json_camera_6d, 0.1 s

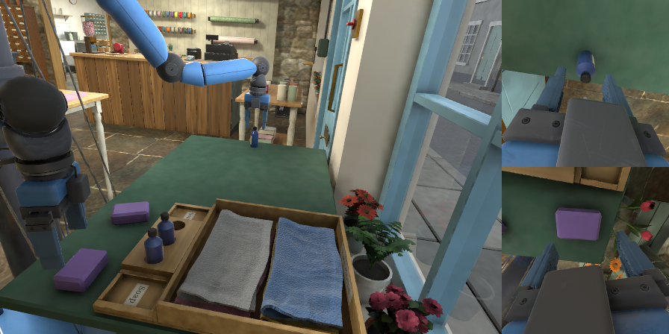R -304 121 477, -6 91 41, 17 41 -90, 89. L 19 -170 1167, -6 91 40, -98 -13 14, 57. Base. Camera 1189, 6 -91 -40
{"right": {"position": [-0.304, 0.121, 0.477], "rotation": [0.984, -0.015, 0.176, 0.167, 0.411, -0.896], "gripper": 0.089}, "left": {"position": [0.019, -0.170, 1.167], "rotation": [-0.177, 0.389, -0.904, -0.982, -0.125, 0.139], "gripper": 0.057}, "base": [0.000, 0.000, 0.000]}

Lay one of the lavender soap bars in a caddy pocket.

{"right": {"position": [-0.303, 0.121, 0.479], "rotation": [0.949, -0.075, 0.307, 0.311, 0.404, -0.861], "gripper": 0.089}, "left": {"position": [0.019, -0.165, 1.169], "rotation": [-0.177, 0.390, -0.904, -0.982, -0.126, 0.138], "gripper": 0.057}, "base": [0.000, 0.000, 0.000]}
